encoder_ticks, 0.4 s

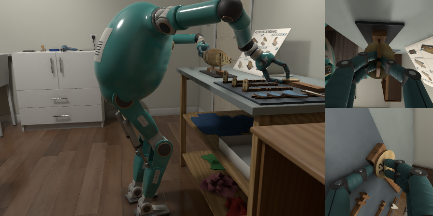R joints 65 96 -65 119 31 -75 111, 511 -511 835, 51 -56 -65, 44 -48 76, 20, tips 0 -19 145, 12 18 147, -12 18 147. L joints 70 65 -41 79 -44 80 6, 518 166 905, -21 -86 -46, 97 -24 1, 0, tips 0 8 145, 12 -9 146, -12 -9 146. Torso joints 405. Base. Camera -480 -1473 1017, 37 90 -24, 92 -38 -1
2791,3138,1310,3407,2404,1199,3313,20,0,-19,145,12,18,147,-12,18,147,2848,2785,1578,2949,1553,2958,2115,0,0,8,145,12,-9,146,-12,-9,146,405,0,0,2048

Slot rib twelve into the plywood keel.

2791,3137,1311,3400,2406,1204,3309,20,0,-19,145,12,18,147,-12,18,147,2848,2785,1578,2949,1552,2958,2115,0,0,-10,136,12,8,137,-12,9,137,405,0,0,2048
